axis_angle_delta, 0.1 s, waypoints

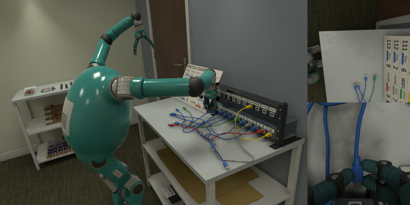R 576 -313 859, 5 3 -100, 9 100 3, 7, tips 0 -14 144, 12 11 146, -12 10 146. L 457 206 1235, 18 5 -98, 95 -27 15, 126, tips 0 75 145, 12 -74 147, -12 -74 147. Base. Camera -367 -1173 1413, 49 80 -35, 82 -56 -11

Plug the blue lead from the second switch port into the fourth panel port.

right position: -2.7 -5.2 5.1; rotation: -0.34 0.62 0.71 0.9; gripper: 0.0; thumb: 0.0 3.0 -1.8; index: 0.0 -2.3 -1.2; middle: 0.0 -2.5 -1.3
left position: -0.1 -0.1 -0.1; rotation: -0.05 0.02 -1.00 0.7
base: 0.0 0.0 0.0
